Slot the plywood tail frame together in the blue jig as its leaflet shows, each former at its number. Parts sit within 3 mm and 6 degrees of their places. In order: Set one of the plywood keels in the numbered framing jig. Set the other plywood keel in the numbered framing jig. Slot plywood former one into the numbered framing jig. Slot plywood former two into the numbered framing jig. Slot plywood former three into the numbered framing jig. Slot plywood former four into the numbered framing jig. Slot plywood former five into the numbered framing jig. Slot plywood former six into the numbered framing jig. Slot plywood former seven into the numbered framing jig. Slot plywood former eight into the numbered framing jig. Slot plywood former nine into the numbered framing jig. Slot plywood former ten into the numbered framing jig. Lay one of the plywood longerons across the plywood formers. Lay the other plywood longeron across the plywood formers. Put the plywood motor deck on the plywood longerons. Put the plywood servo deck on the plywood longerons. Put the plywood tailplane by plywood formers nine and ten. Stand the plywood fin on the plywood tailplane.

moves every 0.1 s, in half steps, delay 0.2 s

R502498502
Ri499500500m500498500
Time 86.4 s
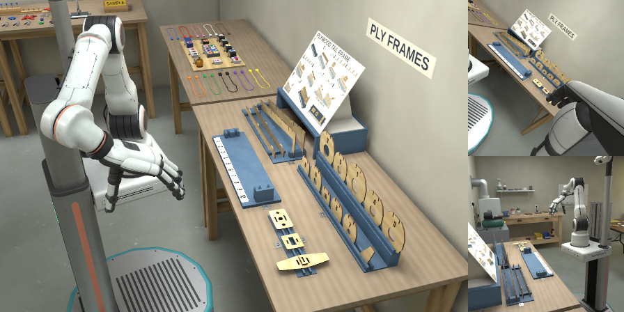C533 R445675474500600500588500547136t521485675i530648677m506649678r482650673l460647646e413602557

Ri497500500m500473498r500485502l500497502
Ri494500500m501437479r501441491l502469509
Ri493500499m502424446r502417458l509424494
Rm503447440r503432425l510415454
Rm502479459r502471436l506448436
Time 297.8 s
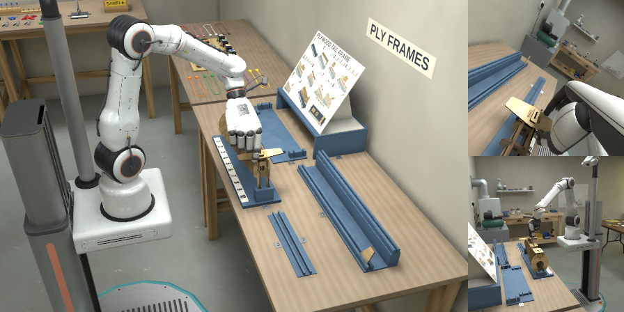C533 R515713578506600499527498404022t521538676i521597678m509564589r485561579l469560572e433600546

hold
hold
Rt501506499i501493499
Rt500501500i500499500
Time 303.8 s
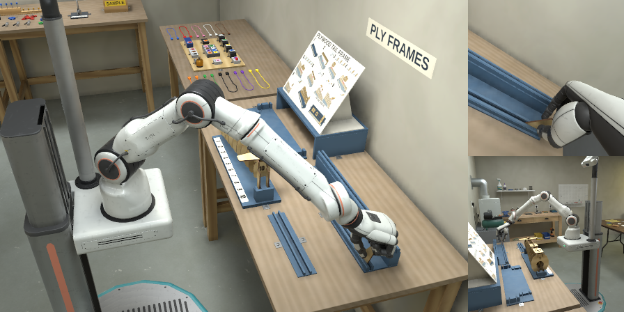C533 R600741492508599506598491519002t522549676i523584678m509562606r486557594l470556585e480628507

hold
R497496503
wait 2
R497498501
hold
Ri500499500
Rt500504500i500496500
Ri500496500
Rt500504500i501495500
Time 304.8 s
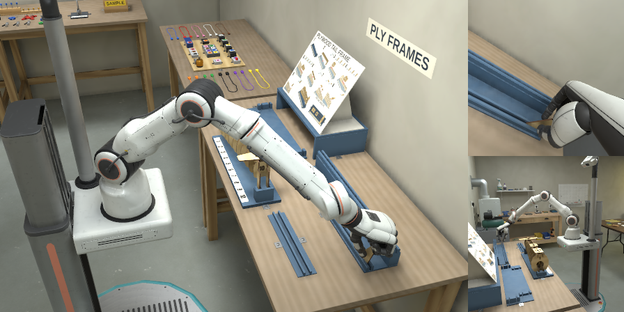C533 R600740492508599506598491519002t522549676i523584678m509562606r486557594l470556585e480627507

Rt500503500i501495500
Rt500503500i501495500
Rt499499500i500495500
Rt500503499i500496498m500500499r500500499l500500499
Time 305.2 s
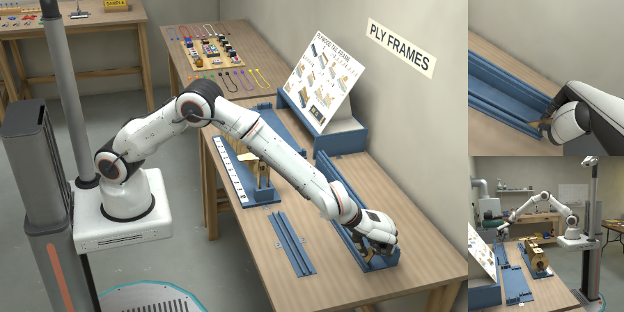C533 R600740492508599506598491519000t522554676i523578678m509562606r486557594l470556585e480627507

Rt501510497i501491496m500500495r500500496l500500497
Rt501516495i502488495l501501496
Ri502488495m500500495r500500496l501501496
R497494501i502487495m500500496r500500496l501501496
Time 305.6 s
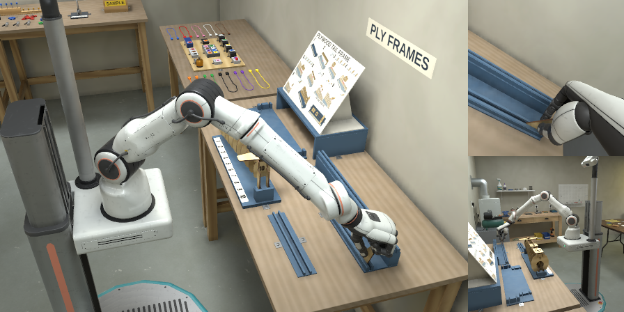C533 R600740492508599506598491519000t522555676i523575678m509562602r486557591l470556582e480628507

R497490501m500500496r500500496
R497486501m500500496r500501496l501501497
R497486501m500500496r500501496l500501497
R497484501m500500496r499501496l500501497
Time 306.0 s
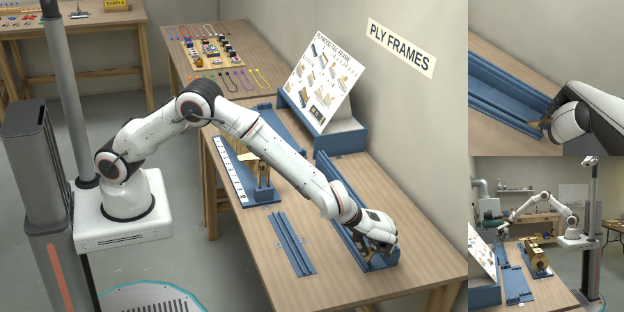C533 R600740492508599506598491519000t521556676i523575678m509562598r486557587l470557578e479627507

R500482500m500500496r499501496l500501497
R500480500m500500496l500501497
R497480501t502513495m500501497r500502498l500501498
R490468509
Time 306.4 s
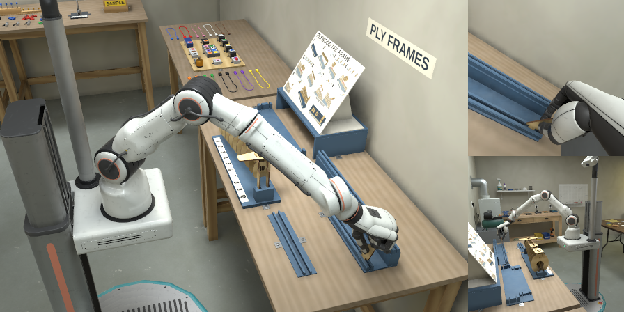C533 R600737492508599507598491519000t521556676i523575678m509562593r486558582l470558574e479626508

R480452523499500502500
R464440543498500506500m500501499r499502499
R449436561495500509500
R441440573494500511500
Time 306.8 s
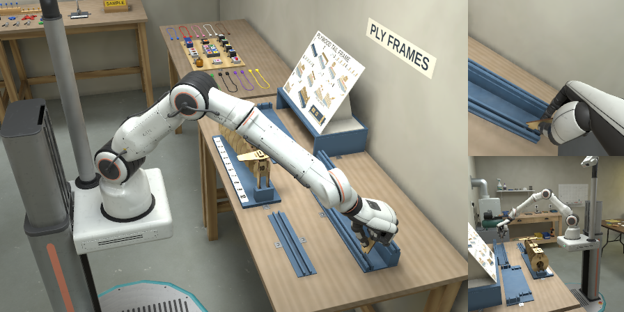C533 R598728495508600506598491518000t521556676i523575678m509564590r486560580l469559572e473619511

R437444578495500513500
R435448579495498513500
R435452579495498513500
R434454581495500513500
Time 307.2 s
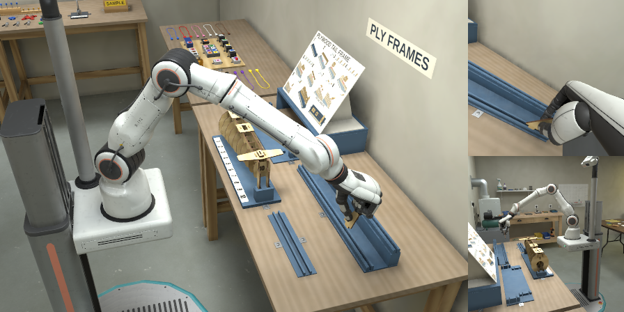C533 R587717509502600503598498518000t521556676i523575678m509564589r485561580l469559572e463611519

R434456581495500515500
R431458582497498516500
R431460582497498514500
R431460582495500513500
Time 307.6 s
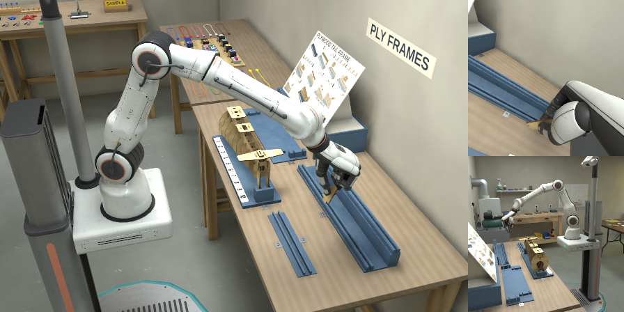C533 R572708526493600499598507518000t521556676i523575678m509564589r485561580l469559572e450603527

R433462583495500513500
R431466584495500515500
R431468584495500515500
R431470584497498516500
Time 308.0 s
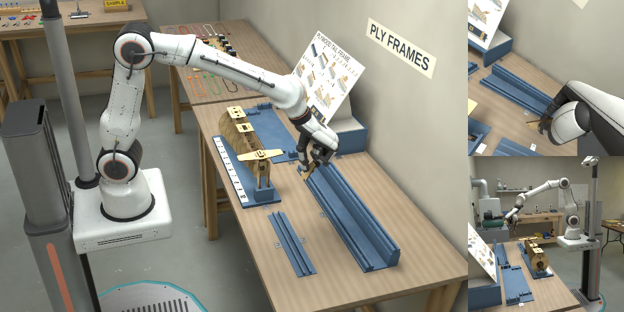C533 R556698546484599496597516518000t521556676i523575678m509564589r485561580l469559572e435599532

R431472582497498514500
R431478584495500513500
R430486586495500515500
R444504570497500514500
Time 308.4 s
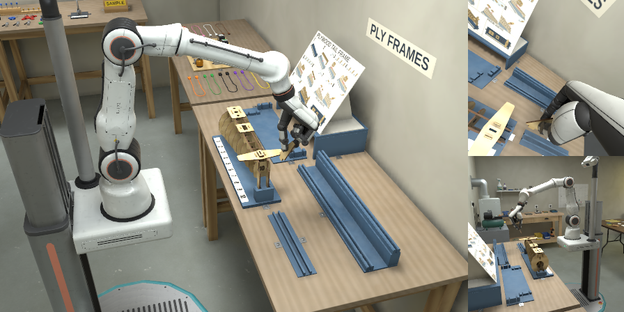C533 R543693562476597493595525517000t521556676i523575678m509564589r485561580l469559572e429598534

R460522548499500510500
R479530524
R492526510
R497516501
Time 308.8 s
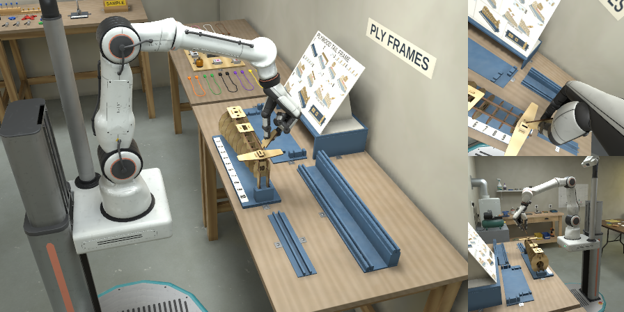C533 R530694577469594489593533516000t521556676i523575678m509564589r485561580l469559572e428598535

hold
hold
R499498497
hold
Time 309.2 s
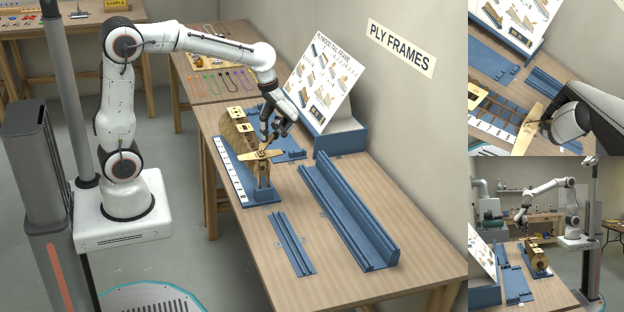C533 R529697578468594490593534516000t521556676i523575678m509564589r485561580l469559572e429598536

hold
R499500496
hold
hold
hold
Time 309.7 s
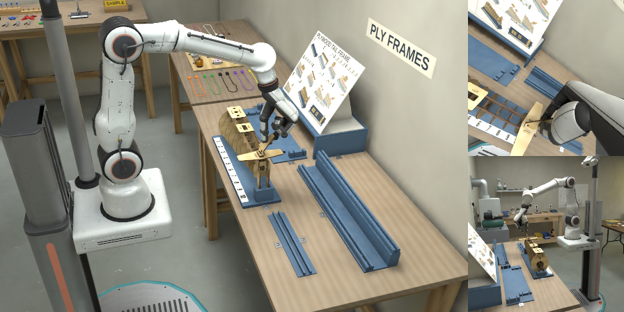C533 R530698578468594490593534516000t521556676i523575678m509564589r485561580l469559572e429598536

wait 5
R498506499500498500500
R498514499
R498514499
R498508499
hold
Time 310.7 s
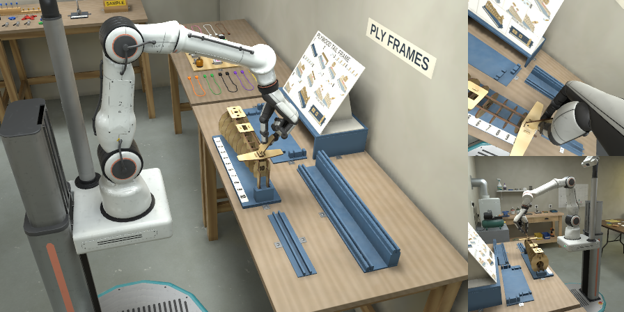C533 R529699578468594489593534517000t521556676i523575678m509564589r485561580l469559572e429598536

hold
hold
R499498497
R499496497
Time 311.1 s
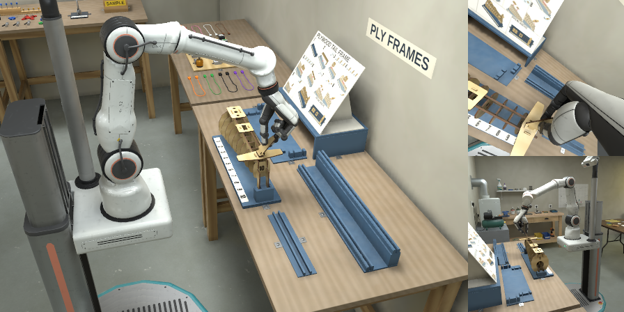C533 R530700578468594489593534517000t521556676i523575678m509564589r485561580l469559572e429598536

R501498498
R502500501
R502500501
R501500498501498496500
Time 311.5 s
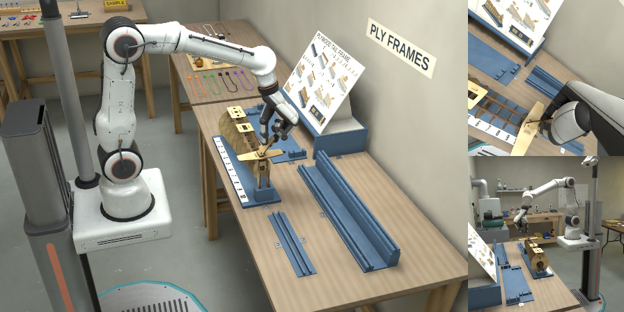C533 R530700578468594489593534517000t521556676i523575678m509564589r485561580l469559572e429598536

R493498496505498485500
R483496494506500477500
R475494492509502469500
R474496489510500465500
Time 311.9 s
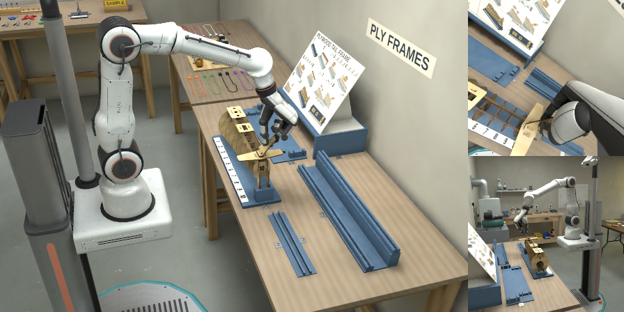C533 R530700578474596491595527519000t521556675i523575678m509564589r485561580l469559572e427597535

R470498488510500463500
R472502490509500467500
R480502495507500479500
hold
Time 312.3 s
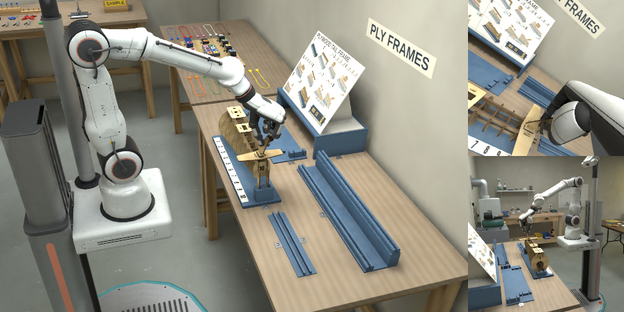C533 R526700576500600498598501519000t522556675i523575678m509564589r485561580l469559572e409597527

hold
hold
hold
R497504497501500496500
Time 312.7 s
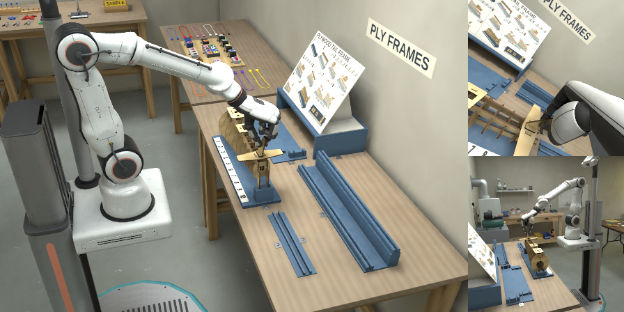C533 R524700576506600500598494519000t521556675i523575678m509564589r485561580l469559572e403598524

R495508496503500492500
R494508498502500494500
R494506498501500496500
hold
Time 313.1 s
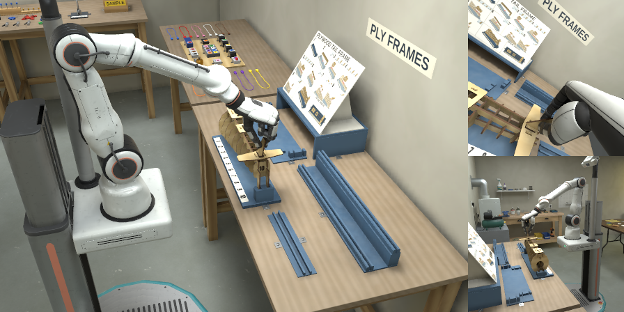C533 R524701576509600501598491519000t521556675i523575678m509564589r485561580l469559572e401598524

hold
hold
Rt502510497i502490496
Rt501503499i501497499
Rt500499500i500501500
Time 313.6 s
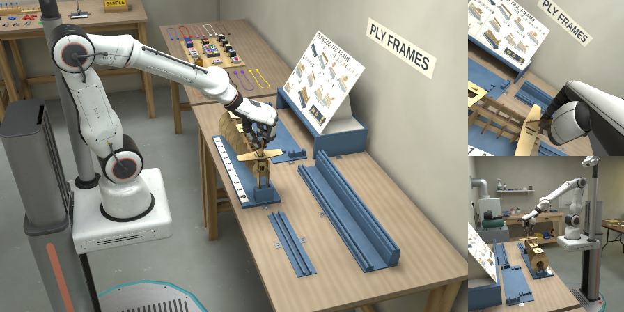C533 R524701576510599501598490519000t521556675i523575678m509564589r485561580l469559572e401598523

Rt500499500
Rt500498500i499502500
Rt500498500i499502500
Rt500494500i499508500m500499502r500499502l500499502
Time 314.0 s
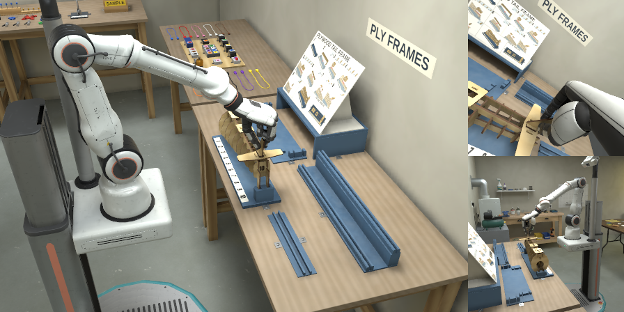C533 R523702576510599501598490519000t521554676i523577678m509564589r485561580l469559572e401598523

Rt500488500i498513500m500501505r500500505
Rt500484500i498517500m500499507r500498505l501497507
Rt500489501m500498511r500497509l501499504
Rt500494501r500498507l501498507
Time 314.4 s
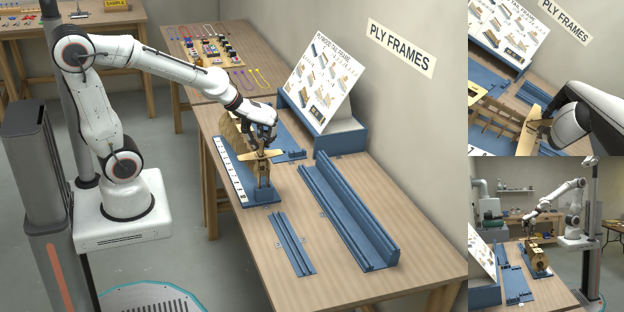C533 R523702576510599501598490519010t521545676i522587678m509565593r485560583l468558574e401598523

Ri500502500m500500503r500499507l501499506
R500496500m499500503r500500503l501498504
R500478500r500500502l501500502
R499458497
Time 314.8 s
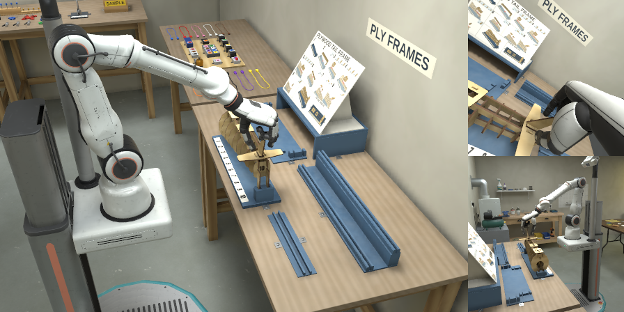C533 R524702576510599501598490519023t521536677i521597678m509562601r486557592l469555583e401598523

R499448497m500500502
R499446496l500500501
R502446482500500500500
R505444460
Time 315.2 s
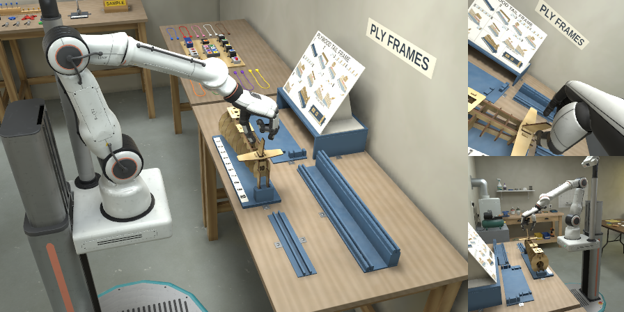C533 R523693576510599501598490519022t521536677i522597678m509561605r486558593l470555584e398599522

R509450431
R514454410
R516464400
R516472400
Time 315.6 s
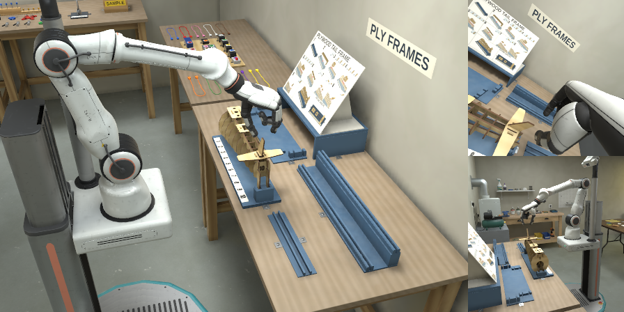C533 R525680562511599502598489519022t521536677i522597678m509561605r486558594l469555585e389601524

R512484415
R508496433
R504506457
R504512476
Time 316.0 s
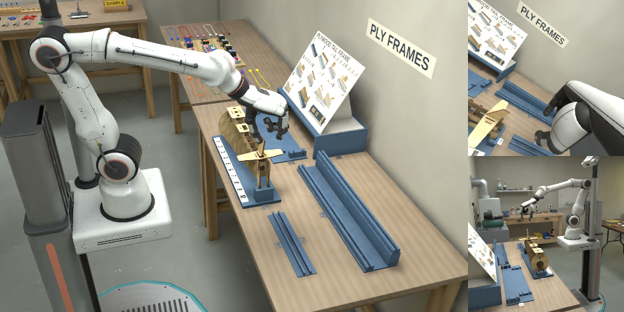C533 R528676546511599502598489519022t521536677i522597678m509561605r486558594l469555585e387602529

R501510490
hold
hold
hold
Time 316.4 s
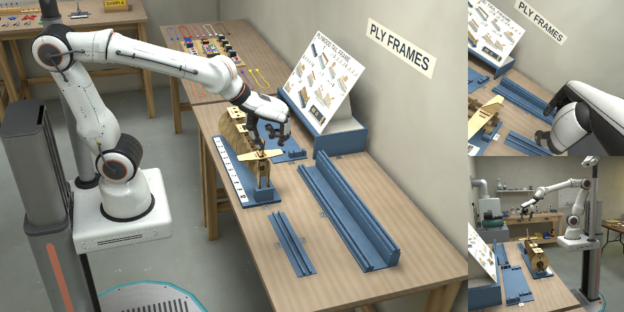C533 R528678541510599502598489519022t521536677i522597678m509561605r486558594l469555585e388601532

hold
R500500500
hold
hold
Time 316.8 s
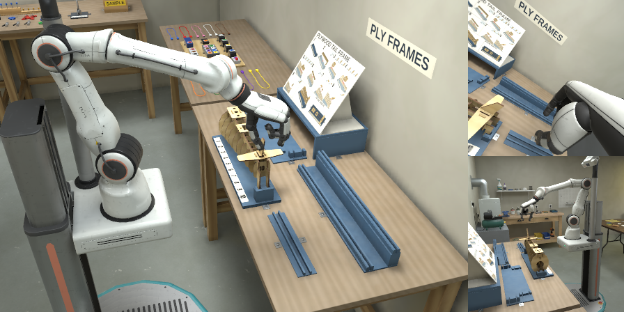C533 R528678541511599501598489519022t521536677i522597678m509561605r486558594l469555585e388601532

R500500500
hold
hold
hold
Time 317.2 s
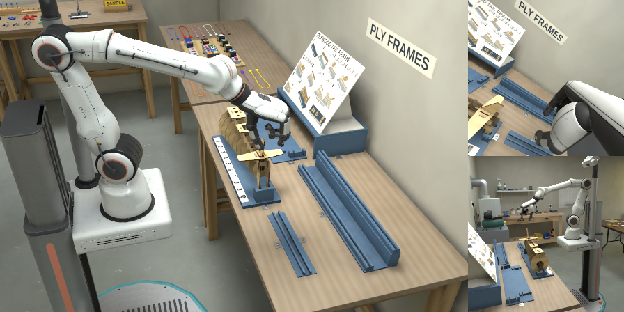C533 R528678541511599501598489519022t521536677i522597678m509561605r486558594l469555585e388601532

done
